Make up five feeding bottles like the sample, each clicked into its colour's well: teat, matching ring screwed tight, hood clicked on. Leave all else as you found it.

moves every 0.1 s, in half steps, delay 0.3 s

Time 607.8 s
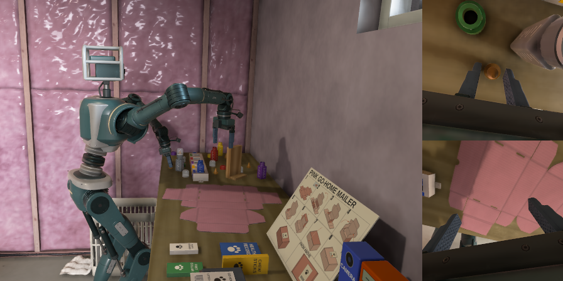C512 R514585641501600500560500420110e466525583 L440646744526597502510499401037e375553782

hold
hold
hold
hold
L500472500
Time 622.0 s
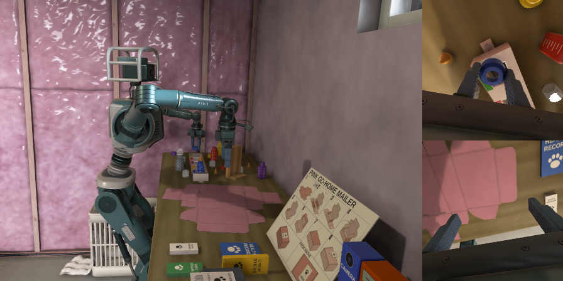C512 R515586566501600500508500400110e444525542 L475630797500600501585500447039e400563797

L516476387497488500500
L514476386499486501500
Re500500500 L516474387500486500500e569474495
L514474389500486500500
L514472389499486499500
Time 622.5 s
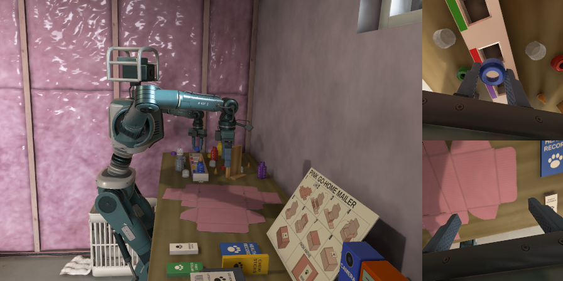C512 R515586566501600500508500400110e444525542 L478623766500600500591500458039e409562797

L514476386497486500500
L516476387497486500500e599466462
L516474387499486501500e598460454
L514474389500486500500e595462446
L513476390499486499500e589468437
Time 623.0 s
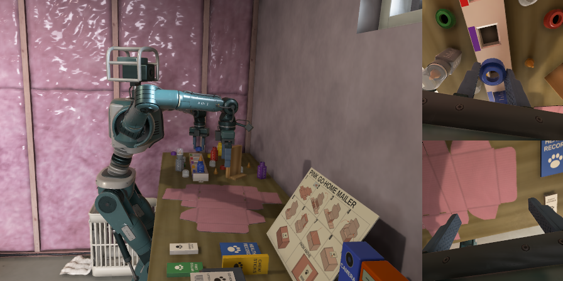C512 R515585566501600500508500400110e444525542 L482615734500600500595500470039e431554793

L512480397497488500500e579472434
L509498427497492500500
L506514457499494499500
L502514483
hold
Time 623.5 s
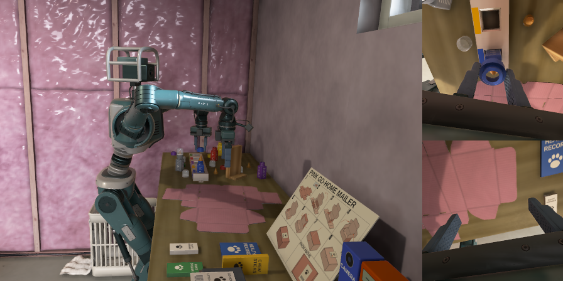C512 R515586566501600500508500400110e444525542 L485610705499600500598501482039e457544776

hold
hold
L501510501500492500500
L501520501500482500500
L501532501500478500500
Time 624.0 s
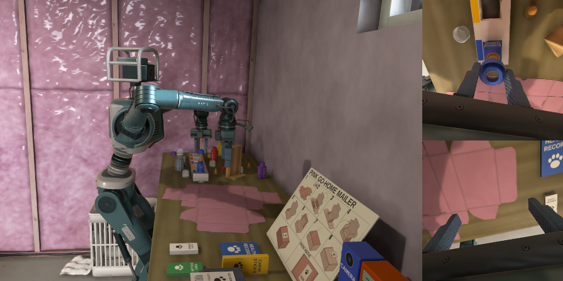C512 R515586566501600500508500400110e444525542 L485612701500600499599500484039e461544772

L500540500501478501500
L500534500500478500500
L500522503500480500500
L499516501500488500500
L500512500
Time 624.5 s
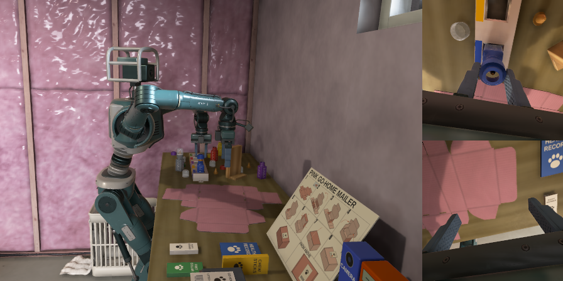C512 R515586566501600500508500400110e444525542 L486619701499600500600501501039e463547772

L500508500
L500506500
hold
hold
L501504501500548500500
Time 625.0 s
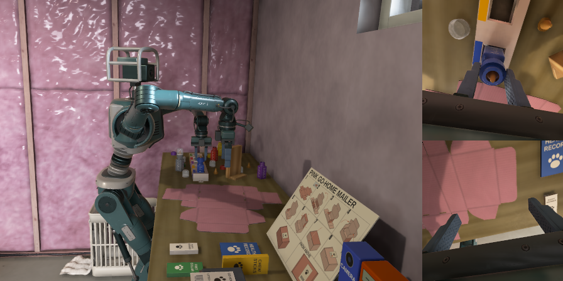C512 R515586566501600500507500400110e444525542 L485623701499600499600501509039e463549772

L501504501500594500500e501498499
L501504501501610499500
L501504501501612499500
L500504503500612500500
L500504503500612500500e499502501
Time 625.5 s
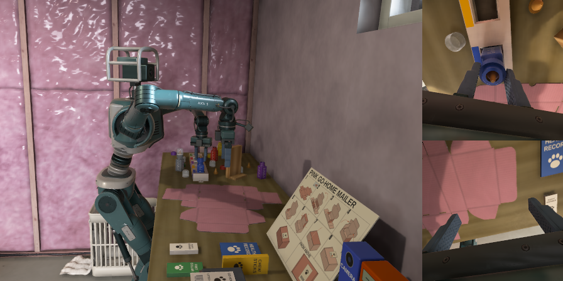C512 R515585566501600500508500400110e444525542 L486623701499600499593501464039e463549772

L501504501500614500500
L501504501500614500500
L500504503499612499500e497500503
L500504503499612499500
L500504503500612500500
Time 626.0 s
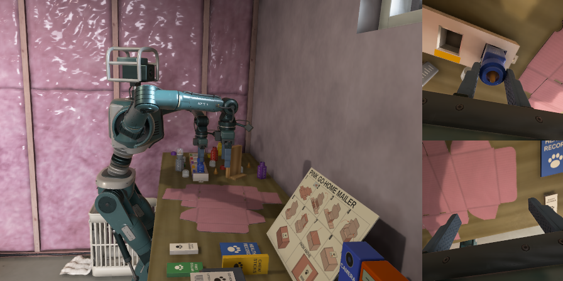C512 R515586566501600500507500400110e444525542 L486623701499600500513500401039e464550772

L500504503500612500500
L500504503500614500500e499500501
L500504503500614500500
L500504503500612500500
L500504503500612500500
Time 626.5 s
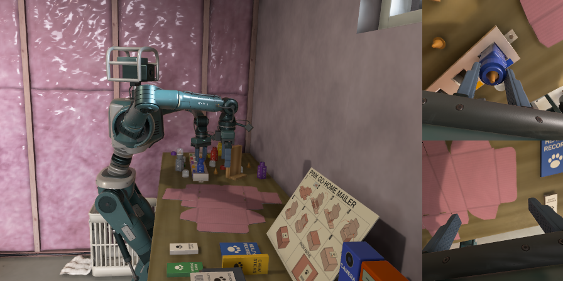C512 R515586566501600500508500400110e444525542 L486623701500600500420500440039e464551772

L500504503500612500500e499500501
L500504503500612500500
L500504503501612501500
L500504503501612501500
L500504503500614500500e499498501
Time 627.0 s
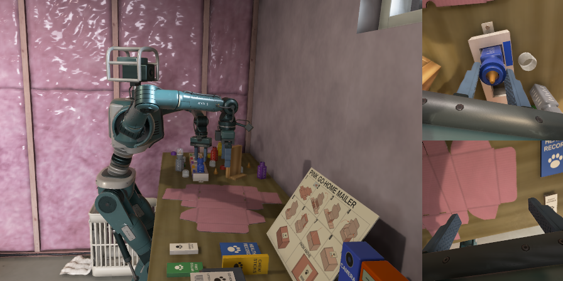C512 R515585566501600500508500400110e444525542 L485623701500600499409500541039e463551772

L500504503500614500500
L500504503501612501500
L500504503501612501500
L500504503500612500500e501498496
L500504503500612500500
